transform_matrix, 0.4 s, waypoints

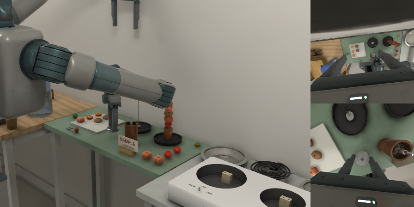R 524 -43 58, 1 0 -100, -51 -86 0, 58. L 723 67 499, 0 0 -100, 0 -100 0, 128. Camera -659 -1256 746, 73 60 -32, 64 -77 2
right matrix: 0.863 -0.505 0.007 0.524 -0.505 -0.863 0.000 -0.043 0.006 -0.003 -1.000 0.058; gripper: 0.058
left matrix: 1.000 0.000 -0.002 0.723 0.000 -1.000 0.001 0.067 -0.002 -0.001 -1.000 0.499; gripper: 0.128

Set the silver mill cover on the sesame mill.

right matrix: 0.863 -0.505 0.003 0.524 -0.505 -0.863 -0.003 -0.078 0.004 0.002 -1.000 0.151; gripper: 0.048
left matrix: 1.000 0.000 -0.002 0.723 0.000 -1.000 0.002 0.068 -0.002 -0.002 -1.000 0.499
